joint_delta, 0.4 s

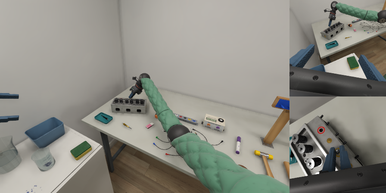R joints 58 5 -16 52 45 -86 -27, 1087 -97 84, 24 51 -83, 68 -70 -23, 11. L joints 15 65 5 116 -67 62 -58, 687 417 329, 45 -81 -39, -88 -33 -33, 110. Torso joints 672. Camera 152 -14 636, 84 -18 -51, -21 -98 1

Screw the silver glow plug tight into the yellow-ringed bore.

R479498481558402517684497 L501500499500500500500500
